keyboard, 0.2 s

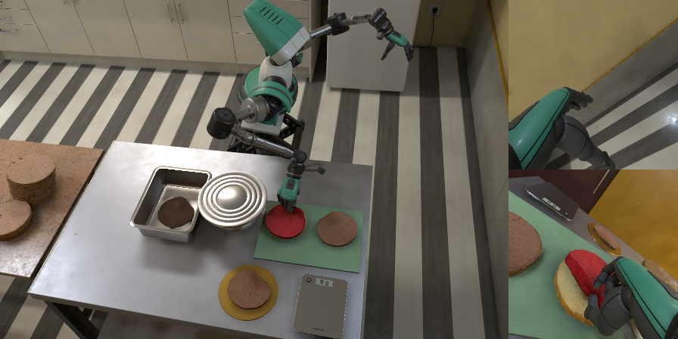R 5 1524 1110, -8 98 -19, -39 -20 -90, 0, tips 17 36 105, 19 54 108, 7 45 63, -10 41 57, -21 41 51. L 526 1319 1779, 0 100 0, -98 0 21, 96, tips 15 12 123, 21 -106 124, 4 -106 125, -13 -107 122, -28 -104 102. Base. Camera 1566, -7 75 66, 100 9 0

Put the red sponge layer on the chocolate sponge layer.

R> a1 r6 thumb 0 1 0 ring 0 1 -1 little 0 1 -1
